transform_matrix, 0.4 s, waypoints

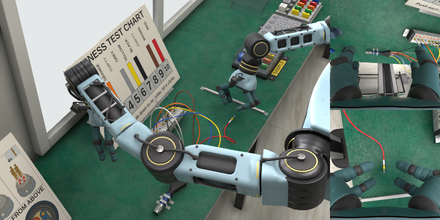R 385 -205 53, 5 44 -90, 99 -11 0, 34, tips 19 -25 109, 19 26 110, -19 25 110, -19 -25 109. L 560 182 172, -31 -14 -94, 21 -97 8, 112, tips 19 66 131, 19 -66 131, -19 -66 131, -19 66 131. Base. Camera 16 854 1121, 36 -61 -70, -85 -52 1
right matrix: 0.098 0.994 0.049 0.385 0.892 -0.110 0.439 -0.205 0.442 0.001 -0.897 0.053; gripper: 0.034; thumb: 0.019 -0.025 0.109; index: 0.019 0.026 0.110; middle: -0.019 0.025 0.110; ring: -0.019 -0.025 0.109
left matrix: 0.929 0.208 -0.305 0.560 0.171 -0.975 -0.142 0.182 -0.327 0.080 -0.942 0.172; gripper: 0.112; thumb: 0.019 0.066 0.131; index: 0.019 -0.066 0.131; middle: -0.019 -0.066 0.131; ring: -0.019 0.066 0.131
base: 0.000 0.000 0.000

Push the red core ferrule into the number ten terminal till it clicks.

right matrix: 0.098 0.995 0.037 0.380 0.911 -0.104 0.400 -0.207 0.401 -0.005 -0.916 0.050; gripper: 0.035; thumb: 0.019 -0.027 0.110; middle: -0.019 0.026 0.110; ring: -0.019 -0.025 0.110
left matrix: 0.930 0.206 -0.304 0.560 0.168 -0.975 -0.145 0.182 -0.326 0.084 -0.942 0.173
